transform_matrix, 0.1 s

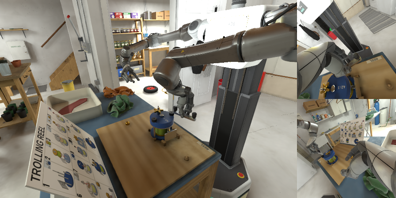R 537 -301 212, -41 71 -57, 87 50 0, 21, tips 14 25 134, 17 77 135, 7 47 80, -11 44 71. L 478 135 161, 0 0 -100, 95 30 0, 13, tips 16 -37 134, 25 -66 135, 7 -65 135, -11 -47 60. Base. Camera 852 558 498, -39 -82 -43, -89 44 -4
right matrix: -0.284 0.866 -0.411 0.537 0.496 0.500 0.710 -0.301 0.821 -0.003 -0.571 0.212; gripper: 0.021; thumb: 0.014 0.025 0.134; index: 0.017 0.077 0.135; middle: 0.007 0.047 0.080; ring: -0.011 0.044 0.071
left matrix: -0.297 0.955 0.002 0.478 0.955 0.297 0.001 0.135 0.000 0.002 -1.000 0.161; gripper: 0.013; thumb: 0.016 -0.037 0.134; index: 0.025 -0.066 0.135; middle: 0.007 -0.065 0.135; ring: -0.011 -0.047 0.060
base: 0.000 0.000 0.000

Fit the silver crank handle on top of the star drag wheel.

right matrix: -0.284 0.866 -0.411 0.537 0.496 0.500 0.710 -0.301 0.821 -0.002 -0.572 0.213; thumb: 0.014 0.024 0.134; index: 0.016 0.077 0.135
left matrix: -0.229 0.973 0.001 0.495 0.973 0.229 0.002 0.103 0.002 0.001 -1.000 0.174; gripper: 0.000; thumb: 0.016 -0.051 0.129; index: 0.024 -0.058 0.132; middle: 0.006 -0.059 0.132
